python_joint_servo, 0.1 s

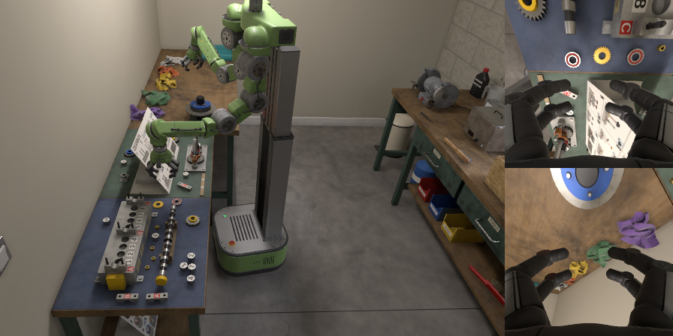R joints 61 -32 83 77 131 133 42, 281 -569 1128, 17 -33 -93, 88 47 0, 52, tips 19 -34 134, 18 34 133, -18 34 134, -18 -34 134. L joints 16 -4 55 52 135 133 -74, 505 303 962, -2 -7 -100, 98 -18 -1, 52, tips 18 36 136, 18 -32 132, -18 -33 132, -18 33 132. Torso joints 842. Base. Camera 482 1741 2023, -22 -78 -58, -97 23 5
right.servo_j([1.073, -0.565, 1.444, 1.336, 2.282, 2.318, 0.725])
right.gripper.move(0.052)
right.move_thumb(0.019, -0.034, 0.134)
right.move_index(0.018, 0.034, 0.133)
right.move_middle(-0.018, 0.034, 0.134)
right.move_ring(-0.018, -0.034, 0.134)
left.servo_j([0.279, -0.070, 0.952, 0.910, 2.355, 2.313, -1.299])
left.gripper.move(0.052)
left.move_thumb(0.018, 0.036, 0.136)
left.move_index(0.018, -0.032, 0.132)
left.move_middle(-0.018, -0.033, 0.132)
left.move_ring(-0.018, 0.033, 0.132)
torso.move(0.842)
base.move(0.000, 0.000, 0.000)

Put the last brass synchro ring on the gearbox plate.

right.servo_j([1.074, -0.566, 1.444, 1.336, 2.282, 2.318, 0.724])
right.move_thumb(0.019, -0.034, 0.133)
right.move_middle(-0.018, 0.034, 0.133)
right.move_ring(-0.018, -0.033, 0.133)
left.servo_j([0.273, 0.099, 0.726, 0.869, 2.442, 2.098, -1.024])
left.gripper.move(0.050)
left.move_thumb(0.018, 0.033, 0.132)
left.move_middle(-0.018, -0.033, 0.131)
left.move_ring(-0.018, 0.033, 0.131)
